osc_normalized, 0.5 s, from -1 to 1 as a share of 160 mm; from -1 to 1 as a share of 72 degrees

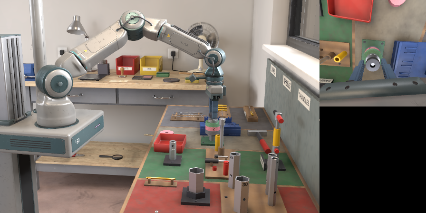R 639 192 120, 0 0 -100, -27 96 1, 43. Base. Camera 755 -1314 522, -21 95 -24, 98 22 0

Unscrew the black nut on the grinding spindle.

[0.003, -0.003, 0.001, -0.006, 0.001, -0.011, 0.22, 0.000, 0.000, 0.000]
